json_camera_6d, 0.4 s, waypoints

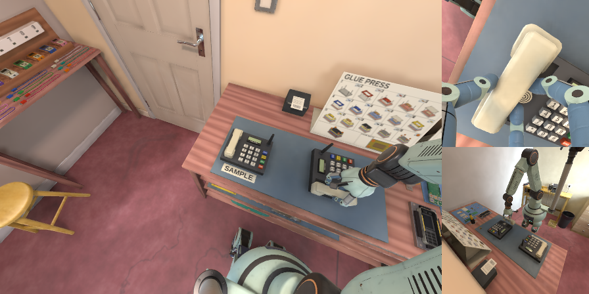R 433 163 597, -1 49 87, 34 -82 47, 38, tips 0 -31 147, 20 15 145, -21 14 145. Base. Camera 1508, 0 -48 -88
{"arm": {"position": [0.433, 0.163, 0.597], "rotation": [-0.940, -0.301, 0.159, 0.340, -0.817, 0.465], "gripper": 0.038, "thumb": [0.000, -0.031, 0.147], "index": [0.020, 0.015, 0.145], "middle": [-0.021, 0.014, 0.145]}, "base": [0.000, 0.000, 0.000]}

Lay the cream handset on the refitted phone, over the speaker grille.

{"arm": {"position": [0.475, 0.146, 0.628], "rotation": [-0.943, -0.294, 0.155, 0.332, -0.820, 0.467], "gripper": 0.023, "thumb": [0.000, -0.020, 0.144], "index": [0.015, 0.007, 0.143], "middle": [-0.016, 0.008, 0.143]}, "base": [0.000, 0.000, 0.000]}
